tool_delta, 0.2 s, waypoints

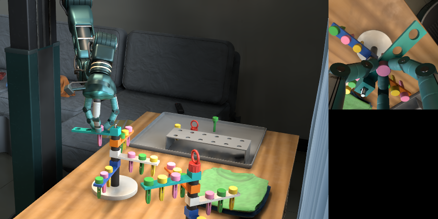R -167 501 1305, 0 100 0, 7 0 100, 18, tips 0 -17 152, 16 9 152, -15 9 152. Base. Camera 702, 1 32 95, 100 -5 0

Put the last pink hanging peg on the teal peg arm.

R500500501500500500501t500499500i501501500m499501500 B500500500
